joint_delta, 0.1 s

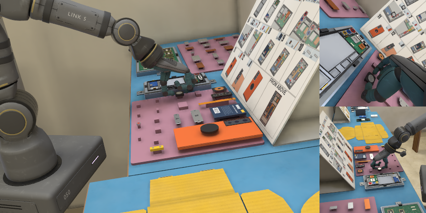R joints -31 -6 -4 123 -10 25 14, 427 184 13, 2 0 -100, 94 35 2, 14, tips 14 21 91, 14 58 91, 6 37 62. Torso joints 367. Base. Camera 667 -633 352, -32 86 -39, 95 28 -14

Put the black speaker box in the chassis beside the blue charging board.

R500500500500499500501495t500503500i500495500m500500500 B500500500
